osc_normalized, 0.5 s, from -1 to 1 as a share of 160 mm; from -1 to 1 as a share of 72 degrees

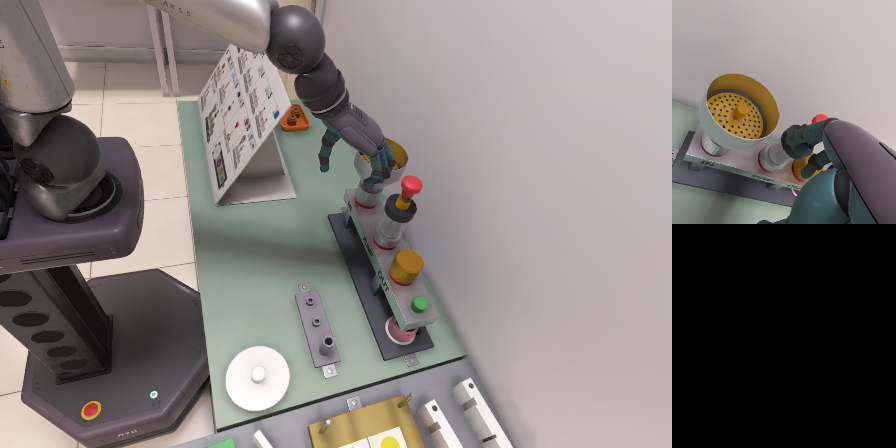R 510 -150 1054, 0 0 -100, 96 -28 0, 83, tips 15 8 125, 21 108 123, 4 103 125, -12 79 122, -27 79 109. Base. Camera 258 -582 1476, 34 56 -75, 93 -31 19

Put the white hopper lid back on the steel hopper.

[-0.295, -0.488, -0.475, -0.003, 0.001, 0.045, -0.51, 0.001, 0.025, 0.001, 0.000, -0.012, 0.006, 0.000, -0.014, 0.000, 0.000, 0.106, 0.000, -0.006, 0.100, -0.012, 0.000, 0.000, 0.000]
